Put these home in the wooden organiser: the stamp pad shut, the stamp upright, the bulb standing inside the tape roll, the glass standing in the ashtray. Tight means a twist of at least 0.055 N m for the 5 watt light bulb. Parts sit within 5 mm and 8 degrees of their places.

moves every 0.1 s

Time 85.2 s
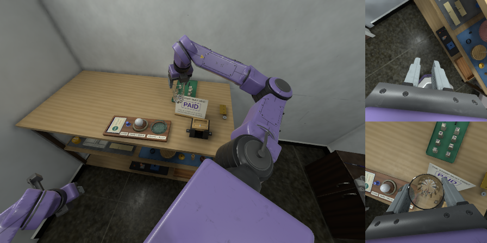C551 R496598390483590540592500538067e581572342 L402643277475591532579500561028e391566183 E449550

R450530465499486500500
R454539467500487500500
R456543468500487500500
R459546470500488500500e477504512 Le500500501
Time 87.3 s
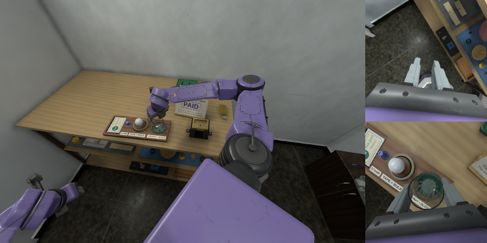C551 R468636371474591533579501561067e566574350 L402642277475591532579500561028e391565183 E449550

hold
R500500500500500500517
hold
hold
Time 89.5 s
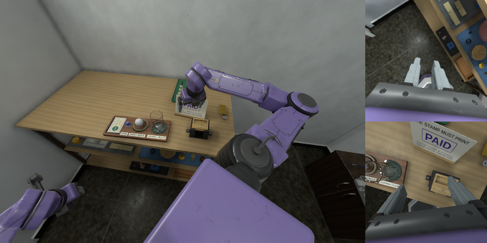C551 R513614367491596527595500530093e597576327 L402643277475591532579500561028e391566184 E449550

hold
hold
hold
hold
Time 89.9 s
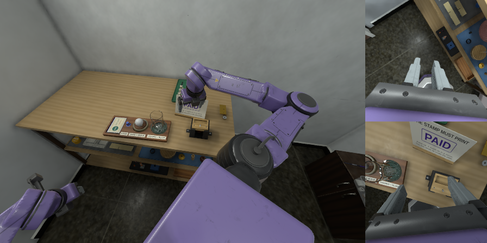C551 R513614367491596527595500530093e597576328 L402643277475591532579500561028e391566184 E449550

hold
hold
hold
hold
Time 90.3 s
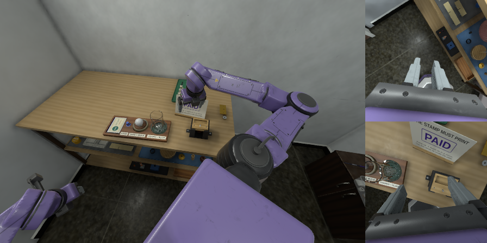C551 R513614367491596527595500530093e597576327 L402643277475591532579500561028e391566184 E449550

done
